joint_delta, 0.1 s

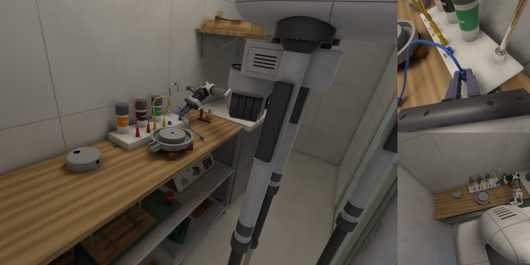R joints 74 76 -84 51 124 -88 -93, 748 -345 882, 29 69 -66, 92 -39 0, 13. Torso joints 669. Base. Camera 29 607 1325, 47 -77 -43, -82 -56 10

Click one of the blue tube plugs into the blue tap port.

R492490494486488504491487
